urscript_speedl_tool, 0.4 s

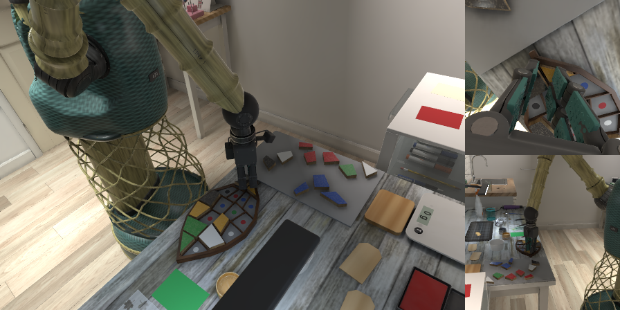R -19 618 606, 0 100 0, 7 0 -100, 22. Camera 668, -6 65 75, 100 10 0

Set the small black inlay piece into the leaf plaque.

speedl(in_tool([0.001, 0.001, 0.012, 0.00, 0.00, 0.00]), a=5)
rq_move(181)
